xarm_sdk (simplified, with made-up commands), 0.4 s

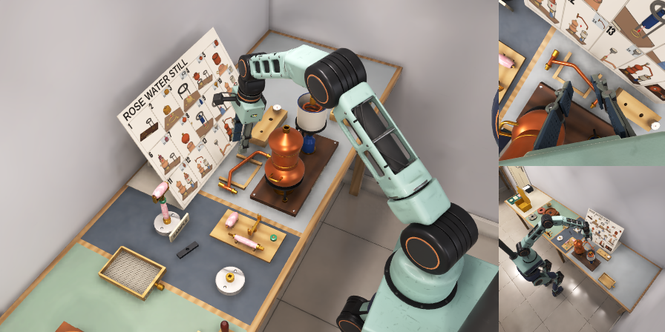R 615 -263 131, 16 4 -99, 76 -64 10, 39. Base. Camera 81 645 1167, 33 -59 -74, -88 -47 -1
arm.set_servo_cartesian([615.4, -262.9, 131.3, 174.3, -7.7, 50.8])
arm.set_gripper_position(242)
base.move(0.0, 0.0, 0.0)

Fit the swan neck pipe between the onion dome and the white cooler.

arm.set_servo_cartesian([622.8, -260.1, 93.6, 177.4, -3.7, 67.2])
base.move(0.0, -0.1, 0.0)
